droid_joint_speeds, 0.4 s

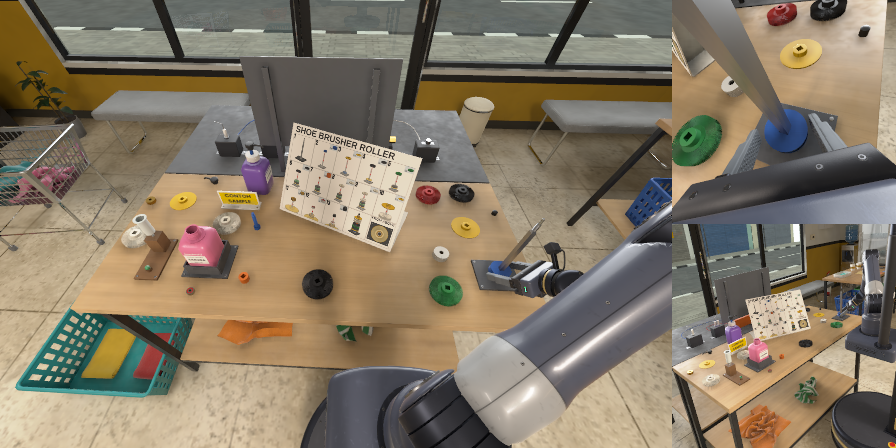R joints 57 59 86 63 56 44, 452 -302 38, 63 39 -67, 53 -85 0, 70. Torso joints 511. Base. Head 2 50. Camera 18 155 733, 65 3 -76, 4 -100 0

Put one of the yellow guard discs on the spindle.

[0.12, -0.11, -0.04, -0.14, 0.15, 0.10, 0.53, 0.000, 0.000, 0.000, 0.000, 0.00, 0.00]
